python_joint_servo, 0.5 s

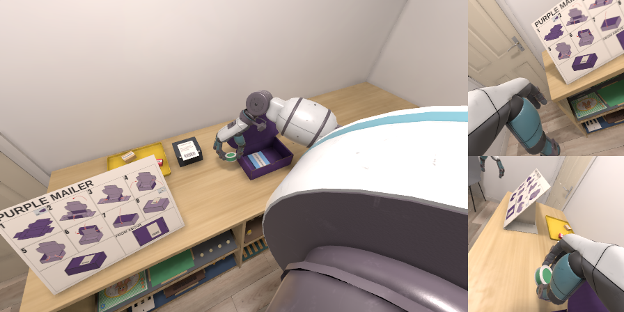R joints -8 58 19 114 82 -72 -28, 464 -474 137, -10 4 -99, 77 64 -5, 38, tips 22 28 153, 30 86 154, 6 87 154. L joints 7 84 -27 130 37 -42 47, 465 362 99, 0 0 -100, -97 25 0, 90, tips 21 -3 153, 30 -113 155, 5 -113 154. Torso joints 554. Base. Head -50 47. Camera 100 -61 714, 44 -53 -73, -77 -64 0
right.servo_j([-0.138, 1.011, 0.329, 1.986, 1.423, -1.255, -0.497])
right.gripper.move(0.038)
right.move_thumb(0.022, 0.028, 0.153)
right.move_index(0.030, 0.086, 0.154)
right.move_middle(0.006, 0.087, 0.154)
left.servo_j([0.116, 1.458, -0.468, 2.269, 0.640, -0.734, 0.816])
left.gripper.move(0.090)
left.move_thumb(0.021, -0.003, 0.153)
left.move_index(0.030, -0.113, 0.155)
left.move_middle(0.005, -0.113, 0.154)
torso.move(0.554)
base.move(0.000, 0.000, 0.000)
head.move(-0.873, 0.814)

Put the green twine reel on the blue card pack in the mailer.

right.servo_j([-0.364, 0.888, 0.658, 1.899, 1.468, -1.243, -1.053])
right.gripper.move(0.023)
right.move_thumb(0.023, 0.040, 0.150)
right.move_index(0.030, 0.079, 0.153)
right.move_middle(0.006, 0.083, 0.153)
left.servo_j([0.119, 1.456, -0.467, 2.270, 0.641, -0.741, 0.813])
